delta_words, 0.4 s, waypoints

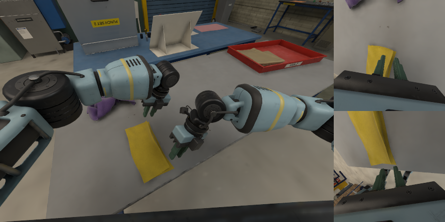R 32 413 166, -39 87 -28, 78 48 39, 24. L -83 412 353, -39 92 -7, 83 38 40, 24. Base. Head -3 48. Camera 488, 0 74 67, 100 0 0

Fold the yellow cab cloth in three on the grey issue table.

R right 5 up 20 tipaway 3 tipright 5 L left 6 up 20 near 2 tipaway 2 tipright 5 B500500500 E497500
